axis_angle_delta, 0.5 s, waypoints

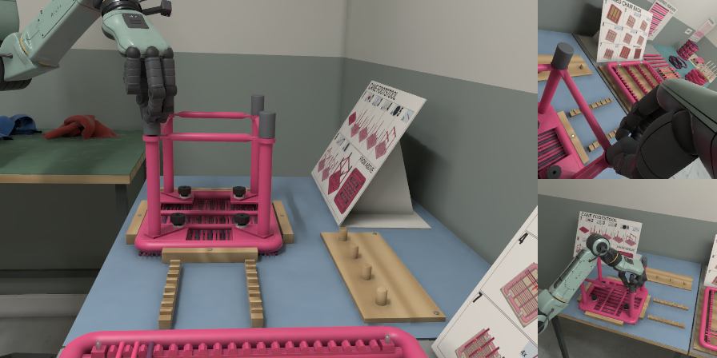R 453 -239 246, 2 -3 -100, 55 -84 4, 16, tips 18 37 148, 30 72 149, 8 74 149, -13 52 68. Base. Camera 633 -1097 372, 2 96 -27, 100 -1 3

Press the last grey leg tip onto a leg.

position: 0.0 0.0 -1.0; rotation: 0.60 0.80 -0.01 0.4; gripper: 0.1; thumb: 0.6 3.6 -1.5; index: -0.3 -1.7 -0.7; middle: -0.1 -1.8 -0.9; ring: 0.0 0.0 0.0
base: 0.0 0.0 0.0
